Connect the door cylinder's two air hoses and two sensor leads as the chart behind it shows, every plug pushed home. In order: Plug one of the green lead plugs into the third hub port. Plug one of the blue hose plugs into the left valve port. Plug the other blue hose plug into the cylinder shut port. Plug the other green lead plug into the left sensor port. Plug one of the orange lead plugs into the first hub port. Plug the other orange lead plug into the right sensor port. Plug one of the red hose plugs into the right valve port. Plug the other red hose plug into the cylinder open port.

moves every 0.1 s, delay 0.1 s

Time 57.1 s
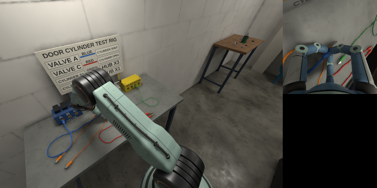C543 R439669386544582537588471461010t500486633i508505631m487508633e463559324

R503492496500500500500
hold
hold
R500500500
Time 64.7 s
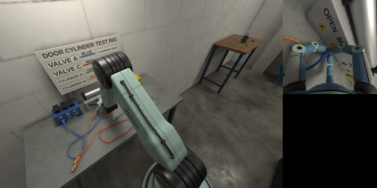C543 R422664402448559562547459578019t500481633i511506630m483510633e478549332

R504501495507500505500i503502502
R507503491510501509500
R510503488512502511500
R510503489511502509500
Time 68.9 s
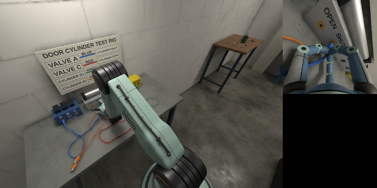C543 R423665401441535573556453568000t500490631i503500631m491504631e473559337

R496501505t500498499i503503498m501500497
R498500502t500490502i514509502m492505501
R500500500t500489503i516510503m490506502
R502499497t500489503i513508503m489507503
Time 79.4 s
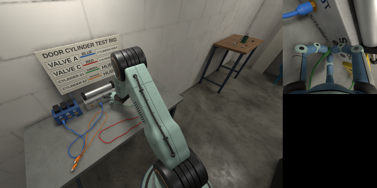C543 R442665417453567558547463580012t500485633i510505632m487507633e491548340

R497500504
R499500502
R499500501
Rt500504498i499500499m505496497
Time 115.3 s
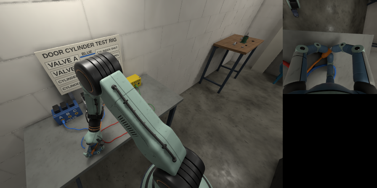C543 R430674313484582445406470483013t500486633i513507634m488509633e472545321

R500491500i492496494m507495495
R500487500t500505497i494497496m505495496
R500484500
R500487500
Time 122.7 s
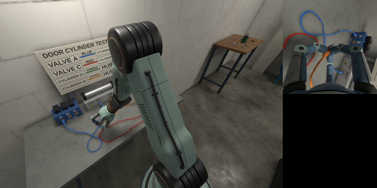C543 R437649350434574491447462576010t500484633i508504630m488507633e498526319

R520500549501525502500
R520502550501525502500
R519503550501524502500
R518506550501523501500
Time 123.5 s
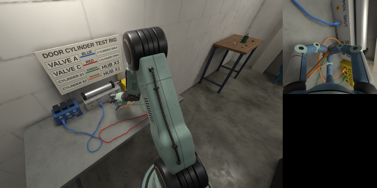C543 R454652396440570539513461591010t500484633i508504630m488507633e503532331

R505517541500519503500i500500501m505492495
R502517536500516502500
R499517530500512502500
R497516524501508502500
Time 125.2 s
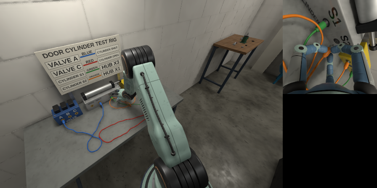C543 R455665424454567558548463580011t500485632i510505631m488507633e498548344

R494500509500502500500
R495500507
R497500504
R499500502500501500500t500505497i498499499
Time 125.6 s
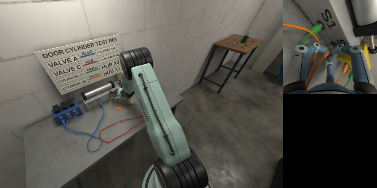C543 R453665428456567559550463579009t500485633i508504630m489508633e497550345

Rt500506497i497499499m506495495
Rm507494495
Rt500507496i496498498m508494494
hold
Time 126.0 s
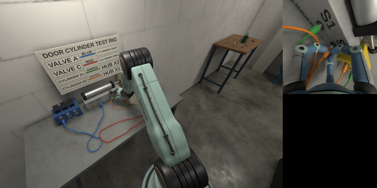C543 R453665428456567560551463578009t500485633i508504630m489508633e496550345

Rt500508495i494497497m509493493
R499500501501500501500t500512492i490494492m514490488
R499500501503500502500t500513491i488493491m516489487
R498500502504500503500i489494492
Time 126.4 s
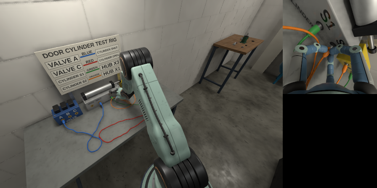C543 R453665428456566561551463578007t500485633i505503627m490509633e496550345

R498499502505500504500t500514490i492496495m515488486
R497497503506500504500i494497498m515488486
R497496503506500504500
R497496503504499504500
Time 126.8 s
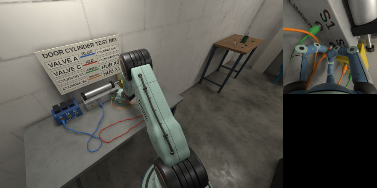C543 R453665428453560565553460575003t500485634i500500623m491509633e496552346

R497497504503500502500
R497497504502500501500t500516489i496498500m516487486
hold
hold
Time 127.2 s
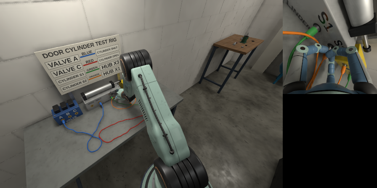C543 R452664429451556566554459574000t500488632i498497622m496507630e496553347

Rt500512492i497500502m511489490
hold
R500500500t500500501i505505512m500495503
Rm500494502
Ri504504510m502494500
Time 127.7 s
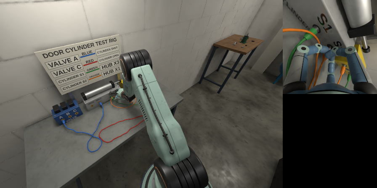C543 R452663429451556567554459574000t500488633i497497622m497507632e496552347

Rt500504497i506505507m501494497
Rt500508495i502503504m505492494
Rt500507495i503503504m505493494
R500501501t500503496i509507506m499497496
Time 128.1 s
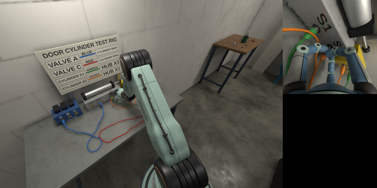C543 R452663429451556567554459574001t500486635i497497625m497507635e496552347

Rt500495498i517511507m491502497
Rt500492499i521514508m486505498
hold
Rt500496500i512508504m491501501
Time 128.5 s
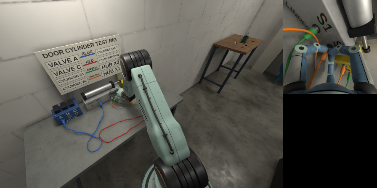C543 R452664429451556566554459574010t500483633i507503629m490509632e496553347

Rt500498499i511507504
Ri512507504m498499500
Rt500499499i512507505
Ri513507506
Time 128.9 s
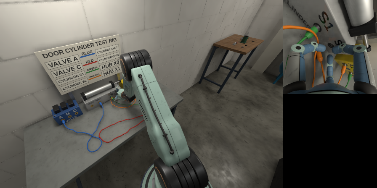C543 R452664429451556567554459574022t500479633i513508629m482510633e496553347

Ri513507506
Ri513508506
Ri514508506
Ri514508506
R497498504i514508506
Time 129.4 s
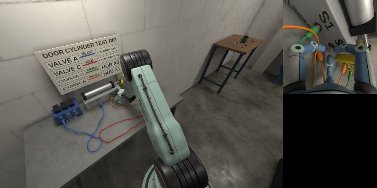C543 R452664429451556567554459574025t500478632i516509631m482511632e496553347

Rt500500501i515508506
Ri515508506
Ri515508506
hold
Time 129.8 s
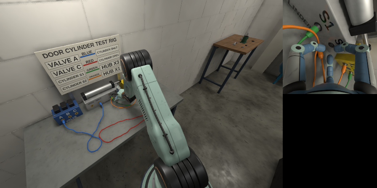C543 R453664429451556567554459574026t500478633i517510632m482511632e496553347

Ri514508506
Ri514508506
hold
Ri514508506
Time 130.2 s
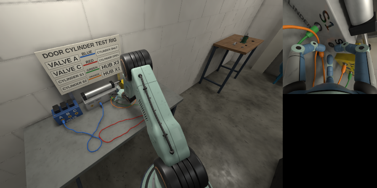C543 R453664429451555567554459574026t500478633i518510633m482511632e496553347

hold
hold
hold
Ri514508505
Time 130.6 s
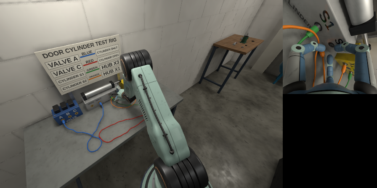C543 R453664429451555567554459574026t500478633i518510633m482511632e496553347

hold
hold
hold
R498495502499497500500
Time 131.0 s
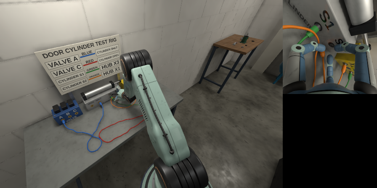C543 R453664429451555567554459574026t500478633i518510633m482511632e496553347

R502492499498494500500
R508490496497490499500i512506504
R515489492497486499500i505502501
R520489491496484498500i495497498
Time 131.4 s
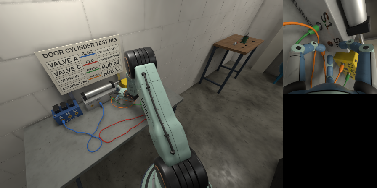C543 R455661426444557560545460580036t500478633i530517638m482511632e500550347

R521491492495483497500i490494495
R521494495495482496500i489494495
R521498497496481494500i493496497
R520500499496481491500
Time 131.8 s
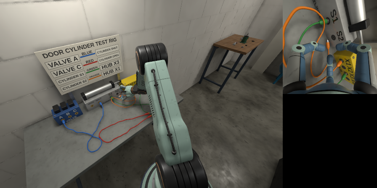C543 R464658423434563541521464591029t500478633i521512633m482511632e510547348

R519502499496481489500
R516505499496481487500
R514506500497482486500
R511506500498488489500
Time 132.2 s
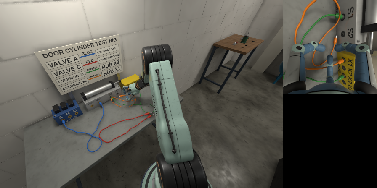C543 R472660422438576519489468594027t500478633i519511633m482511632e515549350

R508505499498493492500
R504502499
hold
R500500500
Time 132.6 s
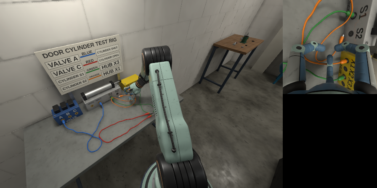C543 R475662421444582511477471593027t500478633i519511633m482511632e515550351

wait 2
R496500502500498499500t500489500i510506501m489506501
R491500504500496499500t500489501
R486501505500493498500m491505501
R483501507500492497500
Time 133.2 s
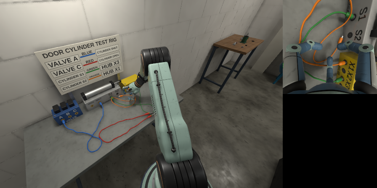C543 R472662423444583509473472592046t500469634i527515634m473515633e514552352

R483501508500492497500
R482501508500491498500
R482501508500491498500
R483501508500492498500
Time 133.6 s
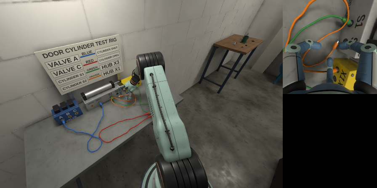C543 R465662426447585501459473587050t500467634i529516634m471516634e510557354

R483502507500493498500
R486505507500494498500
R491509506500496499500
R495511504
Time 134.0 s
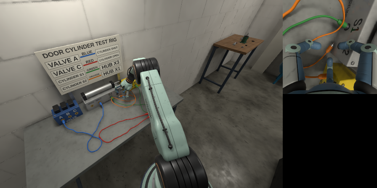C543 R458664429450587496450475583050t500467634i529516634m471516634e506565357

R498512502
R499511502
R499510502i499502501
R499507501i499503501
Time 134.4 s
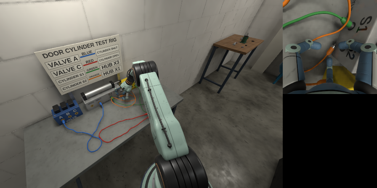C543 R458669429450587496449475582049t500467634i529515633m471515633e505570359

R500504499m500502501
R501502497m500502501
R504500494i499503500
R506500489i500502500
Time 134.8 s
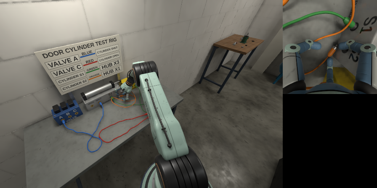C543 R458670428450587496449475582050t500467634i528517634m471517634e505570359

R508499485i501500500
R510500481i501499500m500499500
R511500480
R511498481
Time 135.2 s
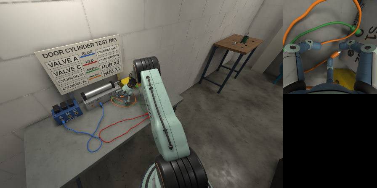C543 R462670421450587496449475582050t500467634i529517634m471517634e507563357

R508493486i500499500
R504489493
R501486498
R500486500500501500500t500505498i495497498m505497498
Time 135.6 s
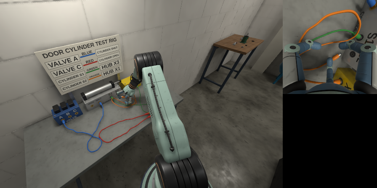C543 R465667416450587496449475582050t500467634i529517634m471516634e508557353

R502487501500504501500t500503500i498499500m502499500
R505490501500508503500t500502500i497498499m503498499
R510490503501516504500t500501499i495497499m505497499
R515491504501523505500t500508499m506497499
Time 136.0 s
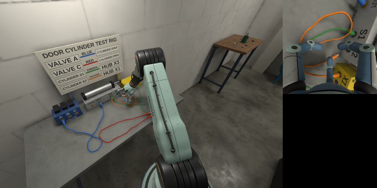C543 R466662417448585501458473587043t500470634i526515633m474515634e509552351

R517495504501526504500i495497499m505497499
R518501505500525503500t500505500i495498500m504498500
R514506504500518502500t500498500i499500500m501500500
R509507502500512501500t500500499i497498498m504498498
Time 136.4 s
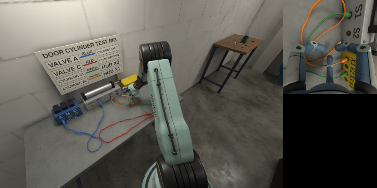C543 R474660419447582522494471595030t500478633i520512633m480511633e513545347

R504504501t500502500i499499500m501499500
Rt500501499i497498499m503498499
Rt500503499i495497498m505497498
Rt500501500i499500500m501500500
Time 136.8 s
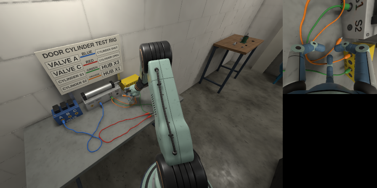C543 R475662420448582526501471596026t500478632i518510632m482510632e513545347

Ri502501501m498501501
hold
Ri502501501
hold
R500501500500501500500
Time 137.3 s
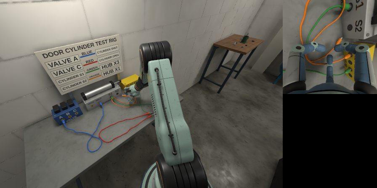C543 R475662420448582525501471596026t500479632i518510632m482510632e513545347

R498502503499503499500
R496504508499506499500
R493507514499512499500
R490509519499516498500
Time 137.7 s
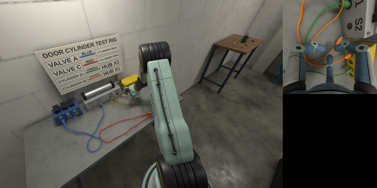C543 R474663422450582527505472596026t500479632i518511632m482510632e512546347

R489510521499517497500
R490511521499517497500
R492512517499513498500
R493513512500508499500
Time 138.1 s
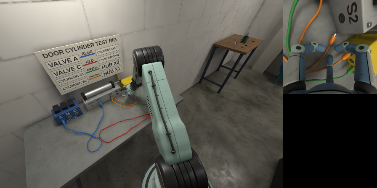C543 R470667431461585536528473592026t500479632i518511632m481510632e507551349

R496512507500504500500
R498511503
R500508501
R500505501
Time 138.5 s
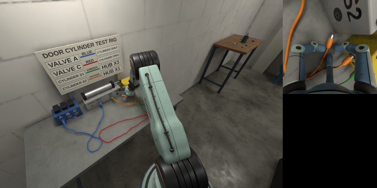C543 R469672434464585539535474590026t500479632i518511632m482511632e504556352

hold
Rt500499501
R500502500
Rm499501501
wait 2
Rt500504501i496498501m503497501
Ri496498500
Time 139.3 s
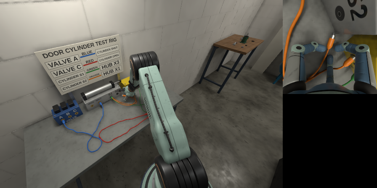C543 R469674434464585539535474590026t500480632i518511632m482511632e504556352

Rt500505500i496498500m504497500
Rt500504500i495497500m504497500
R499502501t500504500m504497500
Rt500504500i496497500m504497500
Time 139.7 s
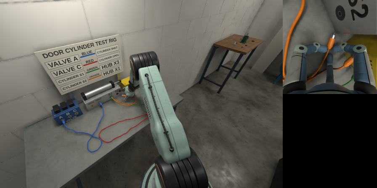C543 R469674434464585539535474590016t500485633i514508633m486508633e504556352

Rt500504500i495497500m504497500
Rt500499500i495497499m504497500
Ri495496499m505497500
Ri495495499m505497499
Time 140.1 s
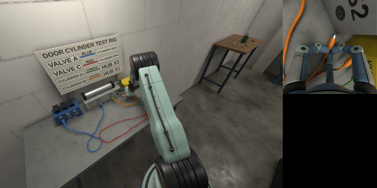C543 R468674434464585539535474590008t500487633i510507634m490506633e504556352

Ri496496499m505497499
R500501500i495497499m505497499
Ri495497499m506497499
Ri494497499m506497499
